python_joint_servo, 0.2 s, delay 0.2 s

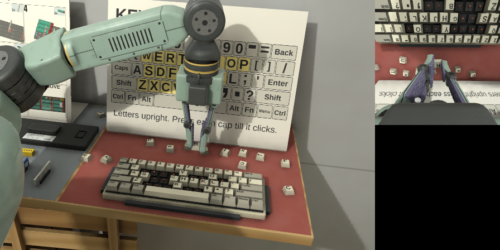R joints 1 115 73 86 65 107 -82, 555 -380 65, 1 0 -100, 20 98 0, 14. Torso joints 619. Camera -89 -306 474, 86 -7 -50, -6 -100 4
arm.servo_j([0.011, 2.014, 1.280, 1.503, 1.138, 1.862, -1.439])
arm.gripper.move(0.014)
torso.move(0.619)

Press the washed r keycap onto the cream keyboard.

arm.servo_j([-0.148, 2.026, 1.169, 1.744, 1.038, 1.847, -1.562])
arm.gripper.move(0.000)
